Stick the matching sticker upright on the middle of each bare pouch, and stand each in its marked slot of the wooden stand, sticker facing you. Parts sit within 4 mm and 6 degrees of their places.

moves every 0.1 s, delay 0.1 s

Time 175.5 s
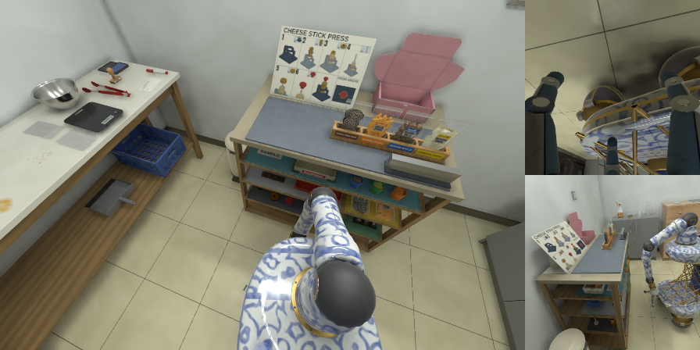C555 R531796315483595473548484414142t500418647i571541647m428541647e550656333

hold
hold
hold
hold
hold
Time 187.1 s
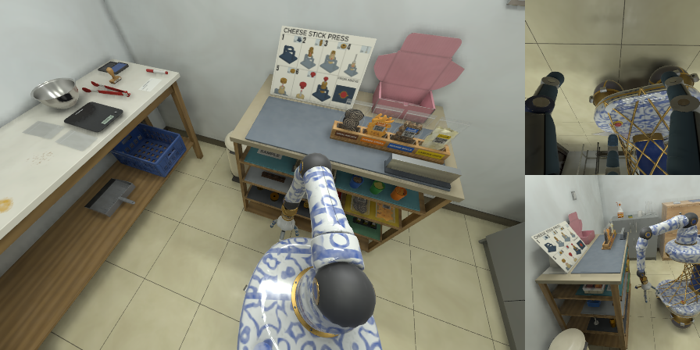C555 R524765339489595470565484425142t500418647i571541647m436538648e539625344

hold
hold
hold
hold
R501491501501500499500
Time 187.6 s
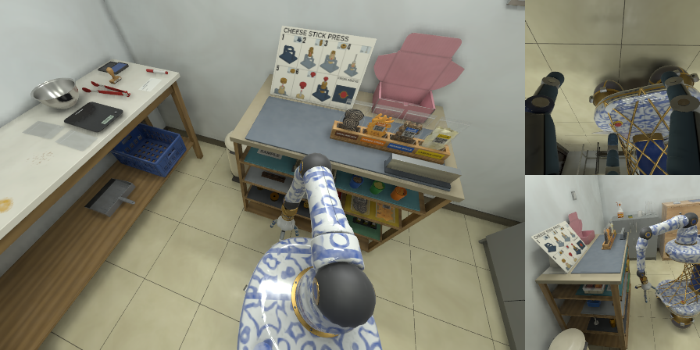C555 R524765339489595470565484425142t500418647i571541647m438537648e539625344

R502480501502500499500
R502469501503500499500
R503462502504500499500
R503455503504500498500
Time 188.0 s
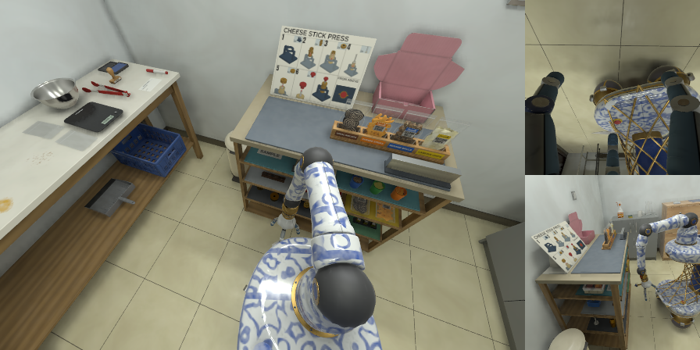C555 R524757340490596473565486425142t500418647i571541647m438537648e538616345

R504451503505500498500
R504449503505500498500
R504449503505500498500e498448488
R503449503505500498500e498447484
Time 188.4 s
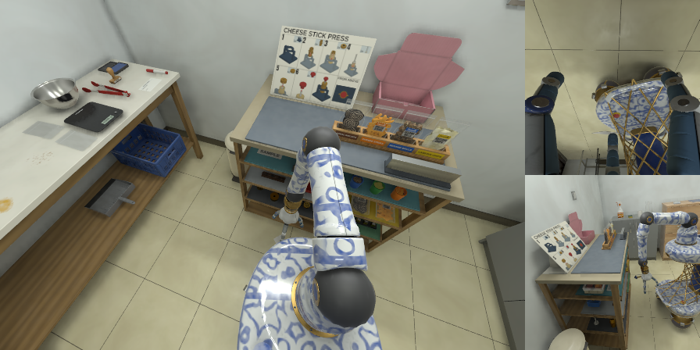C555 R526735341493598481564490424142t500418647i571541647m438537648e536590342

R503449503505500498500e496449481
R503449503504500498500e495450477
R504449503504500498500e495451474
R505449503505500498500e496453470
